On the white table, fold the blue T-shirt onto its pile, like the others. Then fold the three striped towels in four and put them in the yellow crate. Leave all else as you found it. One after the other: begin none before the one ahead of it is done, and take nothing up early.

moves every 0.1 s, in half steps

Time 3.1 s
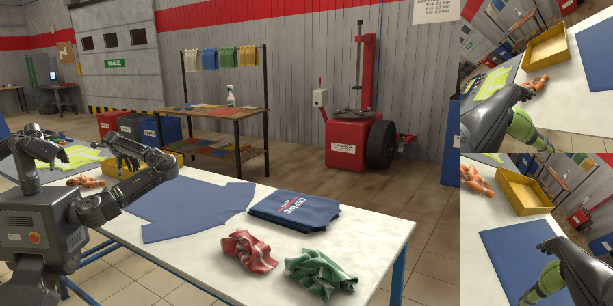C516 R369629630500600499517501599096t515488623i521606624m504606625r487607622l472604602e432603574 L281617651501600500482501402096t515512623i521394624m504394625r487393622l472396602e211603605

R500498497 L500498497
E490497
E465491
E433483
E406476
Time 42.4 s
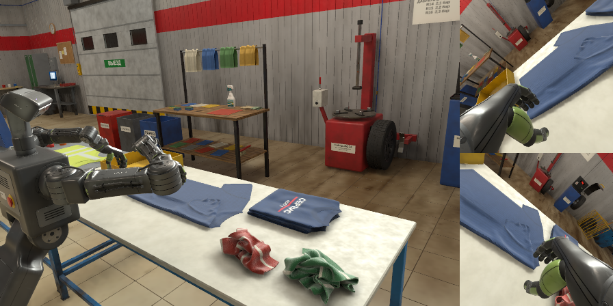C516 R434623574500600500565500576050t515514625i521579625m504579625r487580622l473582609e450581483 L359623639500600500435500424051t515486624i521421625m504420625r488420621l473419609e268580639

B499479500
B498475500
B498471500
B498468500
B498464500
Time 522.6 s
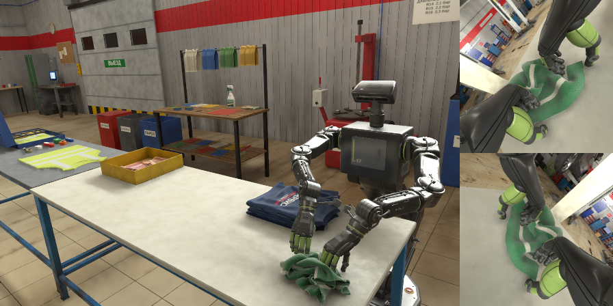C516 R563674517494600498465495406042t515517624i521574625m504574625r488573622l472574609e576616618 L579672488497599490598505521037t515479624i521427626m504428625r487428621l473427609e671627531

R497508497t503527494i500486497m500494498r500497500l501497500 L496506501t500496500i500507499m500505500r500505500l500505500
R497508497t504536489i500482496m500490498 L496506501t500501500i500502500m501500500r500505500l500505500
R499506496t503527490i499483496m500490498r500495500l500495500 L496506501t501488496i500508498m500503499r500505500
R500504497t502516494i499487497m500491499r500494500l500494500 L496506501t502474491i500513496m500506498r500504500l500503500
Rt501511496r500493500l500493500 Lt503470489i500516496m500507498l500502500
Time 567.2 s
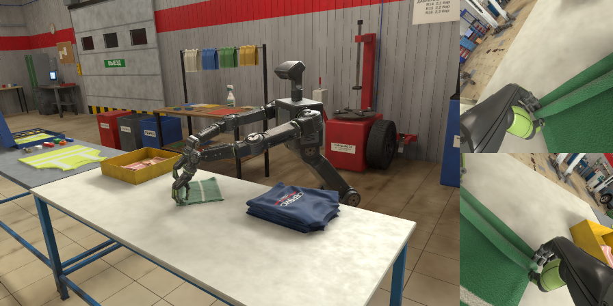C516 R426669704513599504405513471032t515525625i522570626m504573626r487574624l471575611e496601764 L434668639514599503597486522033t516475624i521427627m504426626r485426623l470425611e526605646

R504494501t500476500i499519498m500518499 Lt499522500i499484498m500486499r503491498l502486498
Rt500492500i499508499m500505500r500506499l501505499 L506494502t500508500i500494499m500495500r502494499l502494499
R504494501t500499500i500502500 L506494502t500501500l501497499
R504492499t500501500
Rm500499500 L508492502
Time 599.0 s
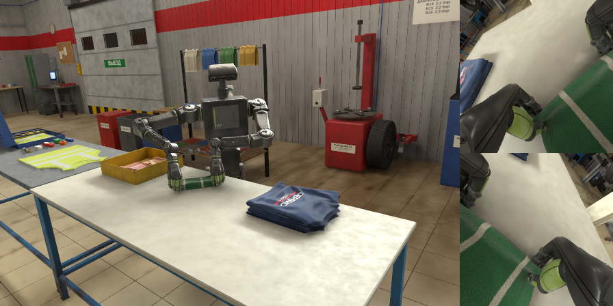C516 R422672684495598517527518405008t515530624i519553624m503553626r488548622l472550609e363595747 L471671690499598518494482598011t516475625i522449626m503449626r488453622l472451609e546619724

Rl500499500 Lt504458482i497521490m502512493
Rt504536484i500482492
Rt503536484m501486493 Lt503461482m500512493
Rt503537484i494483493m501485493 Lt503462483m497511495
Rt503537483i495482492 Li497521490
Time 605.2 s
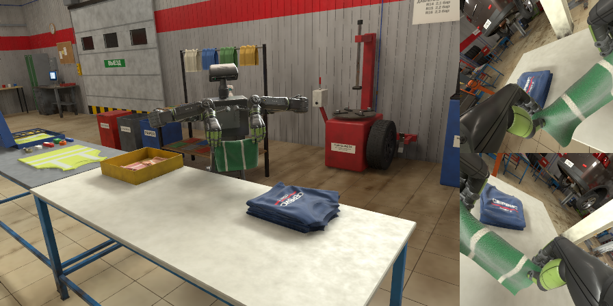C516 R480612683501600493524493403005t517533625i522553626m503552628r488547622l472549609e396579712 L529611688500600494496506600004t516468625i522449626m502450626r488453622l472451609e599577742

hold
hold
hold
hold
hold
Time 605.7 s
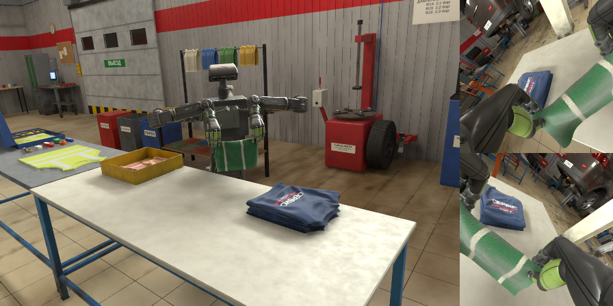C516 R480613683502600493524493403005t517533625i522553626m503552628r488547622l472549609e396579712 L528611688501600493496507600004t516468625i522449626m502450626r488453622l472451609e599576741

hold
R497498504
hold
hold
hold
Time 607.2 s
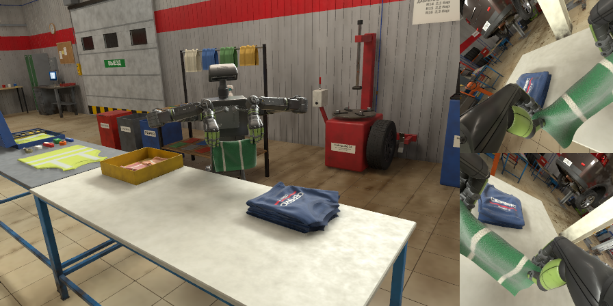C516 R476613684501600493522493403005t517533625i522553626m503552628r488547622l472549609e392579717 L525612688500600493499507600004t516468625i522449626m502450626r488453622l472451609e596576740

Li496524488 B470486450
B464483440
B460482433
B459482431
B460482433
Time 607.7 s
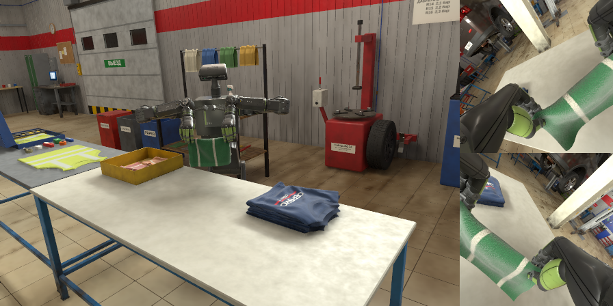C516 R438612710500600493499493400005t516532625i522553626m503552628r488547622l472549609e365579759 L487611703499600493522507597004t517468625i522449626m502450626r488453622l472451609e569576736

B464484440
L504500499 B470487449
B478490462
B487493477
B495496490
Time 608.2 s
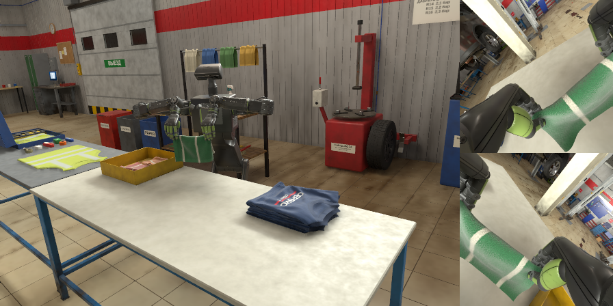C516 R416612734499600493482493402005t516533625i522553626m503552628r488547622l472549609e352579794 L462611718498600493538507592004t517468625i522449626m502451626r488453622l472451609e549577737

B498492490
B496481479
B492468465
B488458453
B485450444
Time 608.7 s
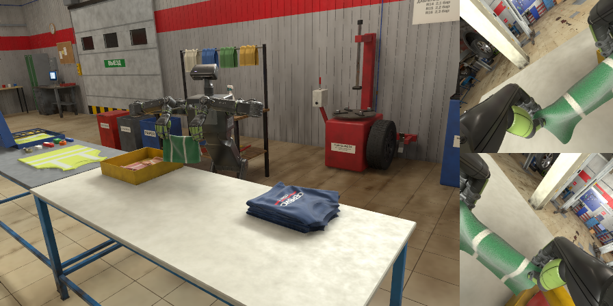C516 R396613746498600494472493404005t516532625i522553626m503552628r488548622l472549609e337579815 L440611725496600494547507588003t517468625i522449626m502451626r488453622l472451609e527576736

B483445439
B482443436
B483444436
B484449441
B486454447
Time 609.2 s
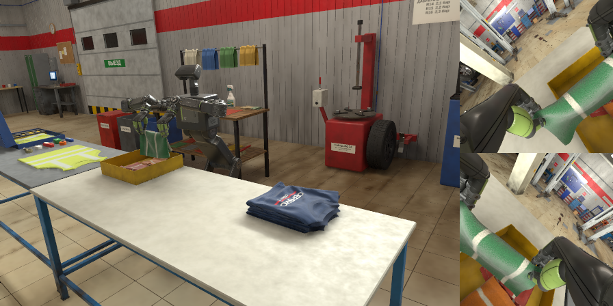C516 R351613786497600494450493413005t515533624i522552626m503553628r488548622l472549609e311579865 L389611756496600494566507574003t517468625i522448626m502451626r488453622l472451609e478576745

B489462456
B492472468
B496484482
R507498493
hold
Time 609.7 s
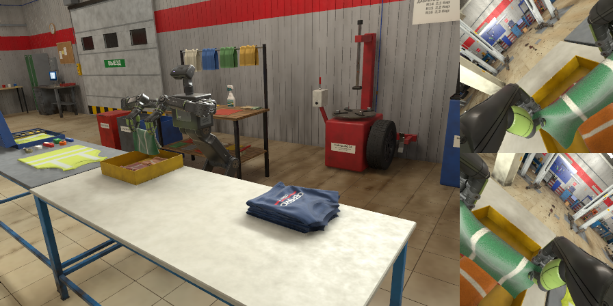C516 R335613807496600494442493419005t515533624i522552626m503553628r488548622l472549609e304579888 L370611773495600494574507567003t518468625i522448626m502451626r488453622l472451609e458577752

hold
hold
hold
L498496510500500500500
hold
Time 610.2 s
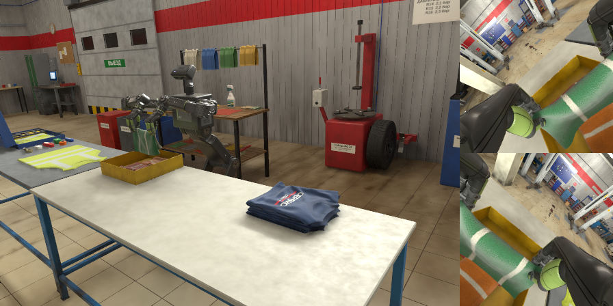C516 R336613806496600494442493419005t515533624i522552626m503553628r488548622l472549609e304579888 L371611772495600495574507567003t518468625i522448626m502451626r488453622l472451609e457576752

hold
L503498497
hold
hold
L501498504
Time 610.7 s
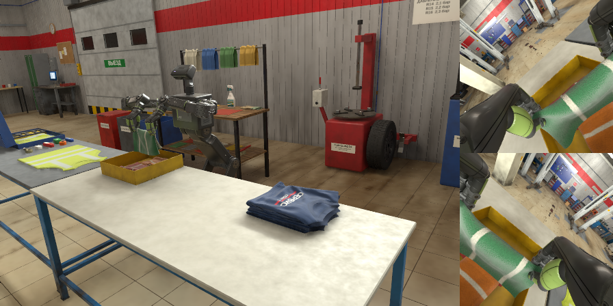C516 R336613806496600494442493419005t515533624i522552626m503553628r488548622l472549609e304579888 L371611772495600495574507567003t518468625i522448626m502451626r488453622l472451609e457577752

hold
hold
hold
hold
hold
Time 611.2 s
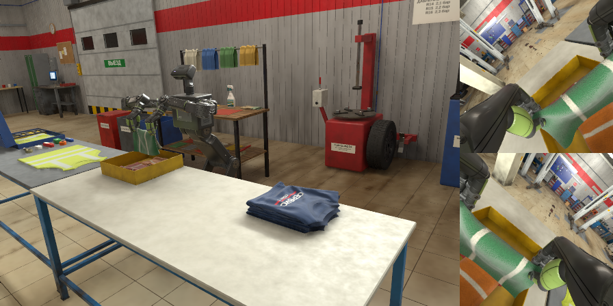C516 R336613806496600494442493419005t515533624i522552626m503553628r488548622l472549609e304579888 L371611772495600495574507567003t518468625i522448626m502451626r488453622l472451609e457577752

hold
R499512499 L500512497
R497526494 L499526493
R496532490501500499500 L498532491501500499500
R496532490 L498532491
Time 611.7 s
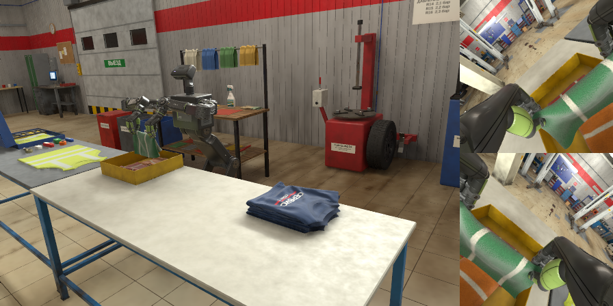C516 R335618804496600495442494419005t515533624i522552626m503553628r488548622l472549609e304582888 L370616771495600496574506567003t518468625i522448626m502451626r488453622l472451609e458579752

R496532490 L499532493
R498532491500498500500 L497530494
R498532491 L499530493501498499500
R496532493501500499500 L498532491
R495532491 L496534493
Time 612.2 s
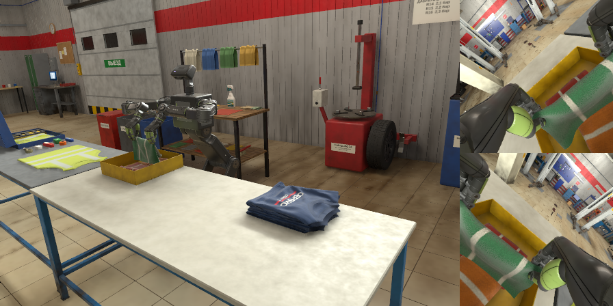C516 R334627801497600496443495418005t515532624i522552626m503553628r488548622l472549609e304587887 L369625768496600497573505568003t518468625i522448626m502451626r488453622l472451609e458585751

R493532493 L493534493
R493534493t505539481 L493532493501500499500
R493534493501500499500e500512497 L493532493e497508503
R492534494 L495534494
R490530492 L492532494
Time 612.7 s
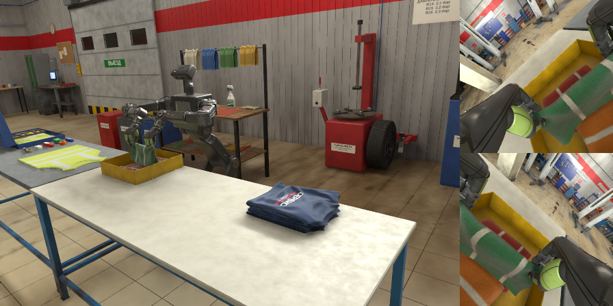C516 R332637799498600497443496418005t515532625i522552626m503553628r488548622l472549609e304592886 L367635765497600497573504568003t518468625i522448626m502451626r488453622l472451609e457588751

R491528490501500499500 L491530490501500499500
R488524487503500497500 L488524487503500497500
R487522485503500497500 L488522487504500496500
R488522487503500497500 L488522487
R488522487503500497500 L488522487503500497500
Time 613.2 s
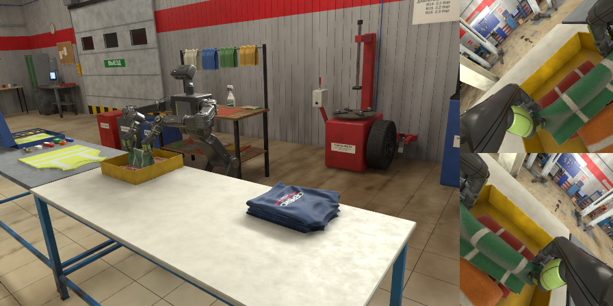C516 R328645795500600499443500418005t515532625i522552626m503553628r488548622l472549609e305595884 L364643762500600500573500568003t518468625i522448626m502451626r488453622l472451609e455592752

R488520487503502497500 L488520487503502497500
R487520485504502499500 L488520484502500496500
R485518484504500499500 L487520482502500496500
R484518482503500497500 L485520484503500497500
R484518482503500497500 L485518484503500497500
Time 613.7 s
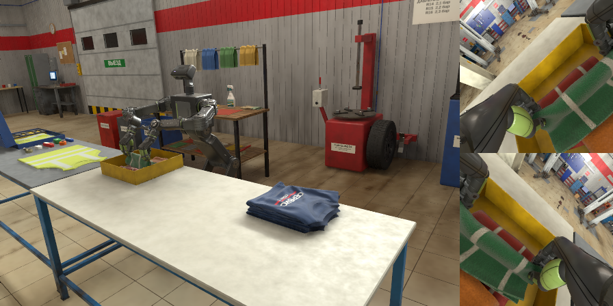C516 R324651790502600503442504418005t515532625i522552626m503552628r488548622l472549609e306598881 L360649757503600503573496568003t518468625i522449626m502451626r488453622l472451609e451595752

R485518484503500497500 L484518482503500497500
R485518484503500497500 L484518482503500497500
R485516484503500497500e505498485 L487516485503500497500
R488516487503500497500e505498485 L488516487503500497500
R488514487503500497500 L488516487503500497500
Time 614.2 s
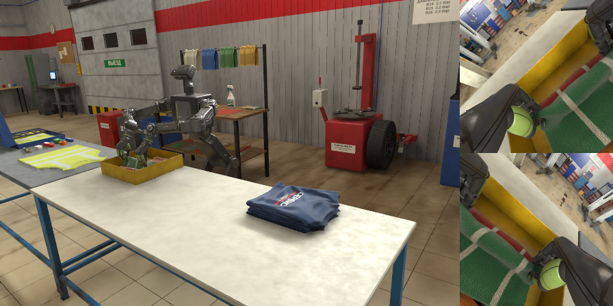C516 R320656785505600506443508418005t515532625i522552626m503552628r488548622l472549609e308599877 L355655752506600506573492568003t518468625i522449626m502451626r488453622l472451609e447597754

R488516487504502496500 L488516487503500497500
R488514487503500497500 L488514487502500496500
R488516487504500499500 L488516487502500496500
R489516488504500499500 L489516488503500497500
R491516490503500497500 L491516490503500497500e478502506
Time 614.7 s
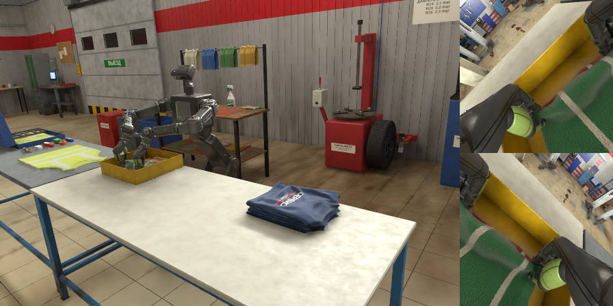C516 R317661781507599511443513419005t515532625i522552626m503552628r488548622l472549609e310601872 L352660748509599509573487567003t517468625i522449626m502451626r488453622l472451609e442599755

R489516491503500497500 L492516488503500497500
R492516491503500497500 L492516491503500497500
R496510496 L496512496
hold
hold
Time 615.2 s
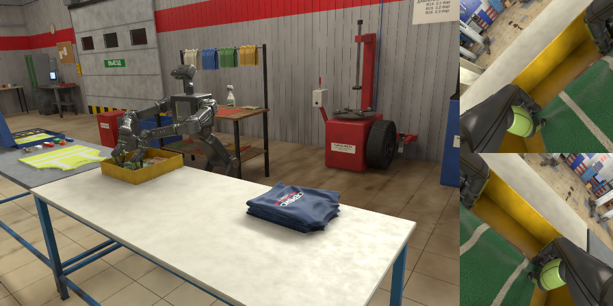C516 R315665780509599512443515419005t515532625i522552626m503552628r488548622l472549609e311602870 L350663746511599511572484567003t518468625i522449626m502451626r488453622l472451609e439600756

hold
R499498499t504535484i497482492m502488493r499502500l499502501 L501498499t502465485i497520491m503509495r499497500l499497501
Rt502516494i499502499m501504498r499511501l497511502 L500496497t499485494i499501498m501495499r499490502l497487502
R499496499t500492499i499520500m501522500r498527501l498523502 L499496499t498508499i500479501m501477500r499475502l498476502
R499496499t500481500i499526500m501520499r499528500l502529499 L499496499t497518500i499474499m501474499r500476500l501475500
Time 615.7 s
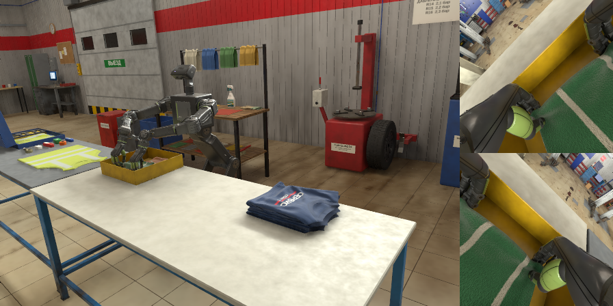C516 R315664779509599513443515419020t515531623i522564626m503567627r486566623l470566611e312602870 L350663746511599511572484567019t517470623i522436627m503435626r486435624l469433611e439600756

R499494499t500477500i499518498m501521497r501518499 L499494499t498522500i499474498m502479498r501484499
Rt500481500i499511499m501510498r502508498l502510498 L500492500t498518500i499488498r501491498l502491499
R501492501t500488499i500504499m500504499 L501492501t500509500i500498500m501496500r501494499l501495499
R501492501t500500501 L501492501t500500501
R501492501t500505501r500501500 L501492501t501496500
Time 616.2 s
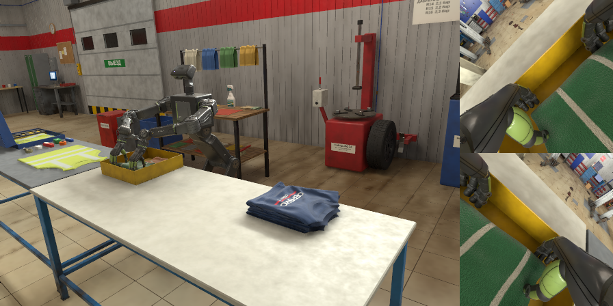C516 R314663779509599512443515419055t515509624i521580625m504580625r488579621l472582609e312601869 L350661745511599511572484567054t515489624i521420626m504420625r488421622l472419609e439599756

R501492501i500499500 Lm500501500
R501492501t501509500i500495500m500497500r500495500l500494500 L501494501
R501492501t501519497i500489499m500494499r500494500 L501492501t500499500
R501492501t501522496i500487499m500492499r500493500l500494500 L501490501
R501492501t501512497m500493499r500493500l500494500 L501492501
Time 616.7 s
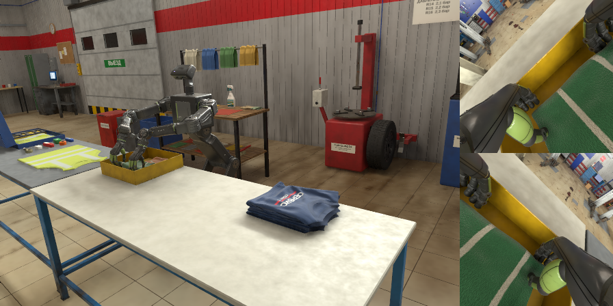C516 R314662778509599512443515419023t516532622i521568624m504573624r488573621l472575609e311601869 L350660745511599511572484567050t515486624i521421626m504421625r488421622l472418609e439599756

Rt500502500m500494500r500492500l500492500
Rt499496501m500495500r500493500l500492500
Rt499495502i500500501m500497501r500495500
Rt500495502r500496500l500497500
Rl500498500
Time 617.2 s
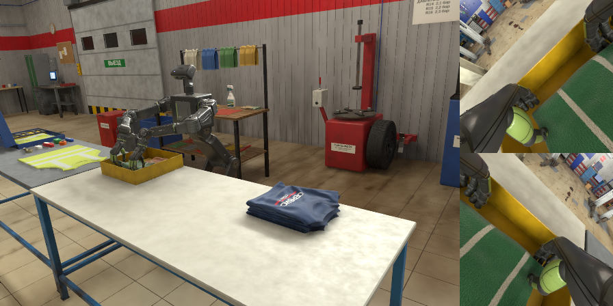C516 R314661778509599512443515419024t515527624i521566625m504567625r488563621l472565609e311600869 L350660745511599511572484567050t515486624i521421626m504421625r488421622l472418609e439599756

Ri500499500m500498500r500497500l500497500
L500496503
Ri500499500r500498500l500498500 L501496504
hold
Rr500499500
Rm500499500l500499500
hold
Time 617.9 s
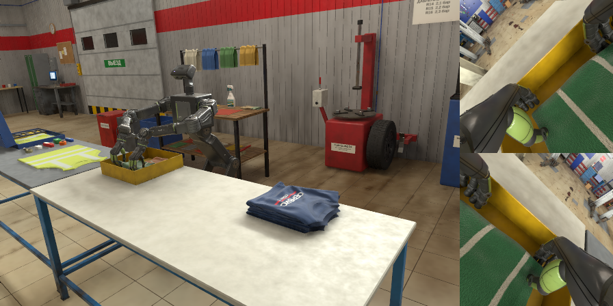C516 R314661778509599512443515419024t516526624i521565625m504565625r488560621l472562609e311600869 L349660746511599511572484567050t515486624i521421626m504421625r488421622l472418609e439599756

R503488503 L501488501
R504472504499500501500r500499500 L504472504499500501500
R503460506497500503500t499500500i500499500 L505460506497500503500
R504458507496500504500t499490500i500512500m500513500r500513500l500517500 L505458506496500504500
R504458510496500504500t500488500i500515500m500515500r500521500 L508460506496500504500
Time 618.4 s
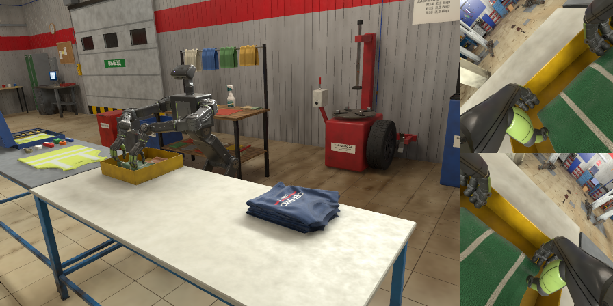C516 R315653779507599510443512419035t515521624i521571625m504572625r487567622l472571610e310598871 L350652746509599508573488567050t515486624i521421626m504421625r488421622l472418609e441596755

R505462514494500503500i500512500l500514500 L514464506496500504500
R506466519494500503500l501507500 L517466507496500504500e520478493
R505468520496500504500e491482519 L519466507496500504500e520482493
R505466520496500504500 L519466507497500506500e522486494
R503466521496500504500 L519466507497500506500e520490495
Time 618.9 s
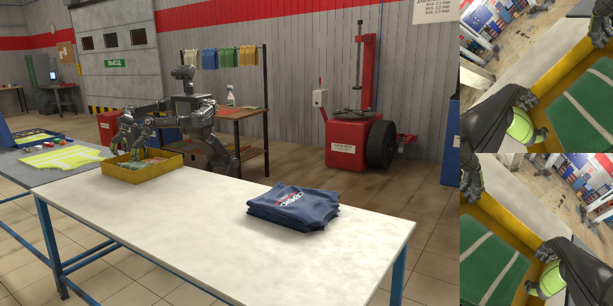C516 R315644784503600505443506418050t515514624i521579625m504579625r488580621l473582610e307593877 L355643748504600504573494568050t515486624i521421626m504421625r488421622l472418609e447591753

R503468521496500504500 L518468505496500504500e516490497
R503466519494500503500 L518466505496500504500
R505468520496500501500 L519466507496500504500
R505466520496500504500 L519468507496500504500
R503472516 L515474505
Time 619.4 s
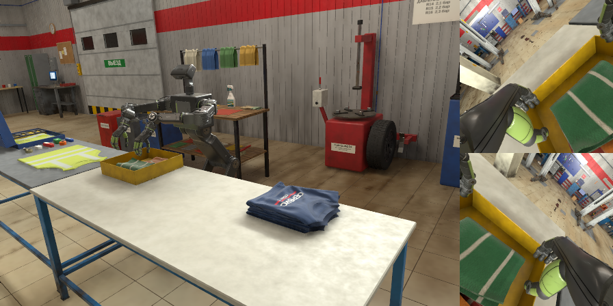C516 R316636789500600500442500418050t515514624i521579625m504579625r488580621l473582610e305590883 L359634749500600500573500568050t515486624i521421626m504421625r488421622l472418609e453588752

R502486509499500501500
L501496501
hold
R501500501
hold
hold
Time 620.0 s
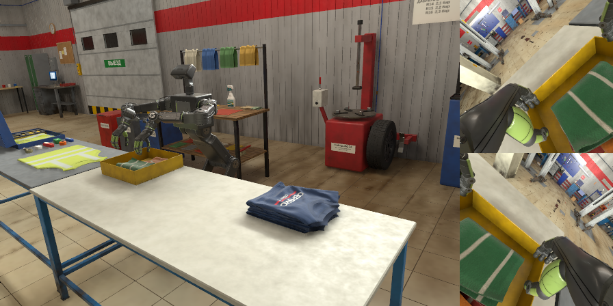C516 R316635789500600500442500418050t515514624i521579625m504579625r488580621l473582610e305589884 L360633749501600500573500568050t515486624i521421626m504421625r488421622l472418609e454587752

R503498503
hold
hold
R505484520499500501500t500494500i500506500m500506500r500506500l500506500 L519484507499500501500t500506500i500494500m500494500r500493500l500494500
R507470537497500503500t500483500i500518500m500518500r500518500l500512498 L535468512498500504500t500518500i500482500m500482500r500483500l501487498
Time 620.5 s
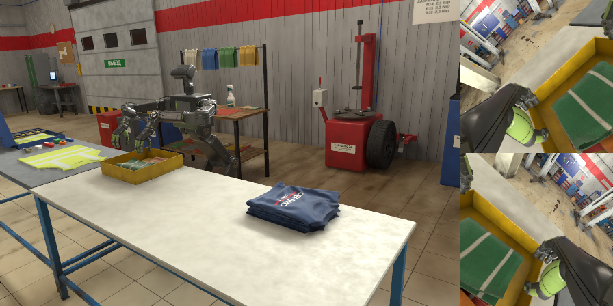C516 R316633792499600499442499418058t515511624i521583625m504583625r488584622l472586610e304589885 L362631749500600499573501568058t515489624i521417626m504417625r488416622l472414609e455587751

R508462544497500503500t500478500i500525499m500525501r500522500l500519493 L542462513497500506500t500524499i500475498m500476500r500474500l501482494
R508462544496500501500t500481499m500519500r500515500l500512495 L543464515496500504500t500519499i500482498m500481500
R506464543496500501500r500508500l500508496 L542464513497500503500l500492496
R508466541497500503500t500496499r500505500l499506497 L539464511497500503500l499494497
R508464541497500503500 L539464511t500501500l499495497
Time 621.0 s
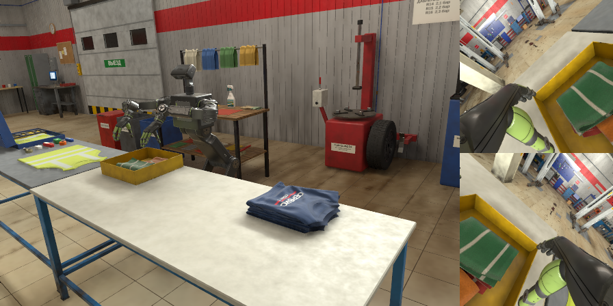C516 R318624803497600495443494418096t515488623i521606624m504606625r487606622l472604603e302586896 L373622752496600496573506568096t515512623i521394624m504394626r488393622l473397603e467584751

R506466543497500503500 L540466512497500503500e538484503
R506472546497500503500 L545470514e542486505
R506476548497500503500e499488547 L549476512497500503500e546494507
R504478550497500503500 L549478510497500503500e551494508
R505480550497500503500 L549480510497500503500
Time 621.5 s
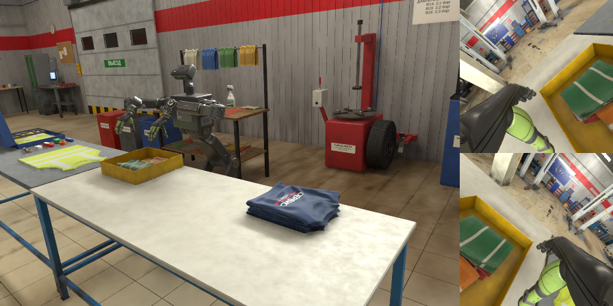C516 R319617816494599492443490419096t515488623i521606624m504606625r487607622l472605602e302583908 L385615755493599493573510568096t515512623i521394624m504394626r488393622l473399604e479581753

R505482550497500503500 L548480511497500503500
R504480550496500501500 L548478511498500504500
R503480551496500501500 L549480510498500504500
R504480553497500503500 L550480511497500503500
R505480550497500503500 L548480511497500503500
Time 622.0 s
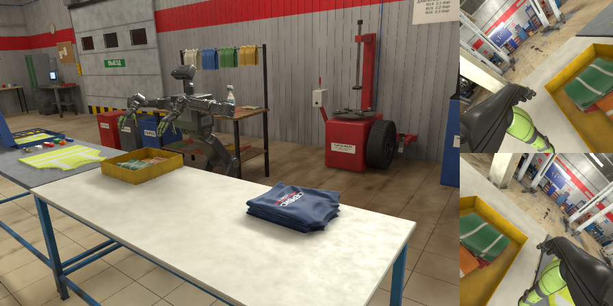C516 R319612829491599488443485419096t515488623i521606624m504606625r487607622l472605602e304582923 L399610758489599490572515568096t515512623i521394624m504394626r488393622l473399604e493581757

R505480550 L548480511497500503500
R503480548497500503500 L548480511497500503500
R503482545 L546480509
R504490529499500501500 L528488507499500501500
hold
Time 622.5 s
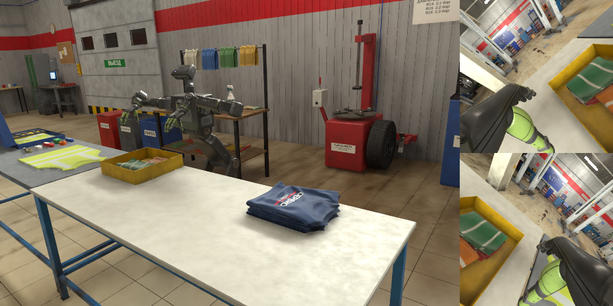C516 R320608840490598486443482420096t515488623i521606624m504606625r487607622l472605602e309582936 L409606760487598488572518567096t515512623i521394624m504394626r488393622l473399604e505581764

R500498500
hold
L500498500
hold
R500498503
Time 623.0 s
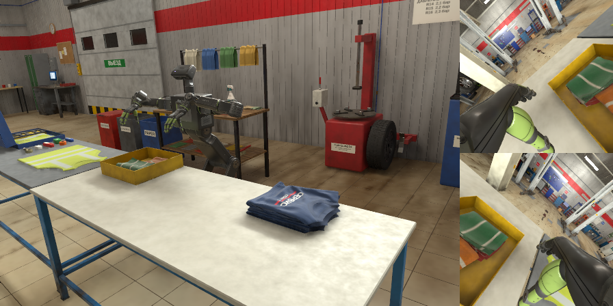C516 R320608839490598486443483420096t515488623i521606624m504606625r487607622l472605602e309582936 L409606759487598488572518567096t515512623i521394624m504394626r488393622l473399604e505581764

hold
hold
R500498500
hold
hold
hold
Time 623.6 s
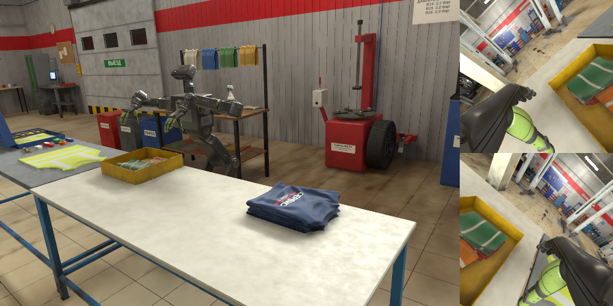C516 R319608839490598486443483420096t515488623i521606624m504606625r487607622l472605602e309582936 L409606759487598488572518567096t515512623i521394624m504394626r488393622l473399604e505581763

hold
hold
hold
hold
hold
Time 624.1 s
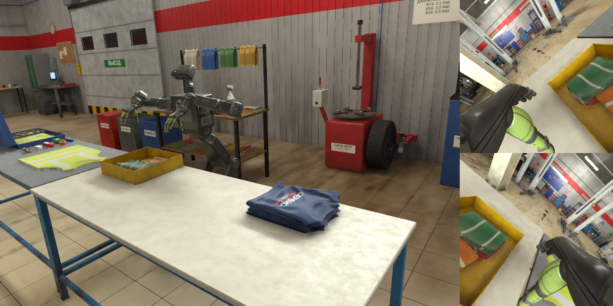C516 R319608839490598486443483420096t515488623i521606624m504606625r487607622l472605602e309582936 L409606759487598488572518567096t515512623i521394624m504394626r488393622l473399604e505581764

done
